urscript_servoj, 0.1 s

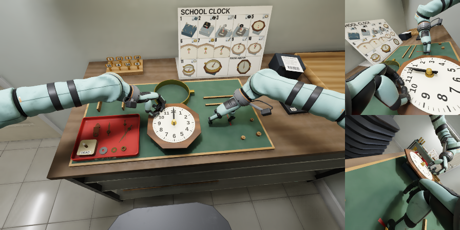R joints 55 68 -58 97 132 -71 -49, 457 -227 21, 0 0 -100, -9 100 0, 45, tips 12 -2 98, 13 75 98, 5 36 62. L joints 76 49 -77 97 107 -39 28, 483 4 64, -34 -36 -87, -71 70 -1, 0, tips 15 -31 90, 15 -48 91, 5 -37 62. Torso joints 227. Base. Head -5 46. Camera 147 -8 521, 58 -6 -81, -8 -100 1
servoj([0.9669, 1.1885, -1.0196, 1.6892, 2.3011, -1.2379, -0.8508]) # right
rq_move(112) # right
set_thumb([0.012, -0.002, 0.098]) # right
set_index([0.013, 0.075, 0.098]) # right
set_middle([0.005, 0.036, 0.062]) # right
servoj([1.3226, 0.8548, -1.3375, 1.6920, 1.8612, -0.6766, 0.4972]) # left
rq_move(255) # left
set_thumb([0.015, -0.031, 0.090]) # left
set_index([0.015, -0.048, 0.091]) # left
set_middle([0.005, -0.037, 0.062]) # left
set_torso([0.227])
set_base([0.000, 0.000, 0.0000])
set_head([-0.0860, 0.8015])

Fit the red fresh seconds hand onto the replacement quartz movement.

servoj([0.9925, 1.2085, -1.0404, 1.7010, 2.3269, -1.2282, -0.8559]) # right
rq_move(121) # right
set_thumb([0.013, 0.001, 0.098]) # right
servoj([1.3240, 0.8562, -1.3378, 1.6953, 1.8580, -0.6753, 0.5008]) # left
set_middle([0.005, -0.037, 0.063]) # left
set_torso([0.226])
set_base([0.000, 0.000, 0.0001])
